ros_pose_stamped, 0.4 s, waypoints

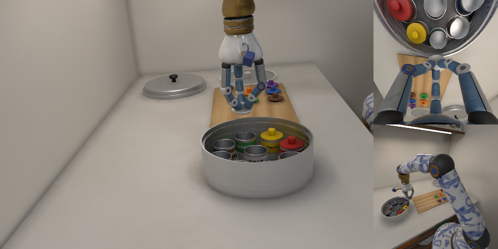R 538 210 106, 0 -1 -100, 93 -36 0, 8, tips 0 -10 146, 11 6 146, -12 7 146. Base. Camera 547 1025 388, 13 -92 -37, -99 -10 -10
pose: {position: {x: 0.5379, y: 0.2100, z: 0.1057}, orientation: {x: 0.825, y: 0.565, z: -0.005, w: 0.003}}
gripper: {position: 0.0082}
thumb: {thumb_x: 0.0000, thumb_y: -0.0096, thumb_z: 0.1462}
index: {index_x: 0.0113, index_y: 0.0064, index_z: 0.1459}
middle: {middle_x: -0.0116, middle_y: 0.0072, middle_z: 0.1463}
base: {forward: 0.0000, left: 0.0000, turn_left: 0.000}

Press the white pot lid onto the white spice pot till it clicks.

pose: {position: {x: 0.5222, y: 0.3035, z: 0.1057}, orientation: {x: 0.820, y: 0.573, z: -0.004, w: 0.002}}
gripper: {position: 0.0000}
thumb: {thumb_x: 0.0000, thumb_y: 0.0059, thumb_z: 0.1373}
index: {index_x: -0.0079, index_y: -0.0048, index_z: 0.1335}
middle: {middle_x: 0.0084, middle_y: -0.0050, middle_z: 0.1331}
base: {forward: 0.0000, left: 0.0001, turn_left: 0.000}
